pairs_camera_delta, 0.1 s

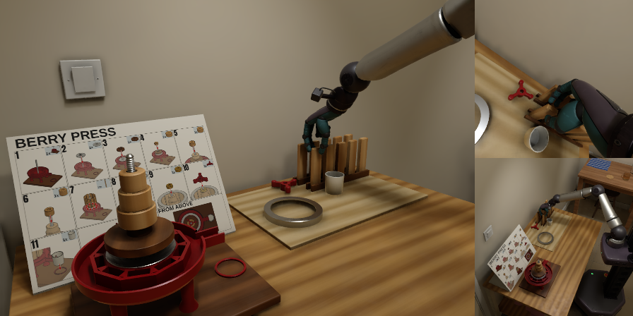R 232 -28 989, 3 96 28, -50 -23 84, 26, tips 15 26 124, 24 67 126, 6 67 125, -10 40 66, -21 39 59. Base. Camera 402, -3 -96 -29

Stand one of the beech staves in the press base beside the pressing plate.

position x=+0 y=+0 z=+0 grip=-8 thumb thumb_x=+0 thumb_y=+5 thumb_z=+0 index index_x=+0 index_y=-6 index_z=-1 middle middle_x=+0 middle_y=-4 middle_z=+0 ring ring_x=+0 ring_y=+0 ring_z=+0 little little_x=+0 little_y=+0 little_z=+0 | base forward=+0 left=+0 turn_left=+0.0
